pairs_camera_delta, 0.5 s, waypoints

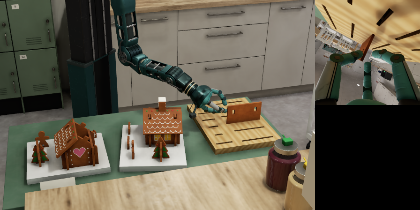R 270 12 1935, 79 43 44, -24 -45 86, 27, tips 0 -22 153, 19 11 152, -19 11 153. Base. Camera 1030, -1 -88 -47

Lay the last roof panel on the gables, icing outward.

position x=+15 y=+8 z=+8 rotation rx=+0.1 ry=+0.3 rz=-0.2 grip=-1 thumb thumb_x=+0 thumb_y=+2 thumb_z=+0 index index_x=-1 index_y=-1 index_z=+0 middle middle_x=+2 middle_y=+0 middle_z=+0 | base forward=+0 left=+0 turn_left=+0.0
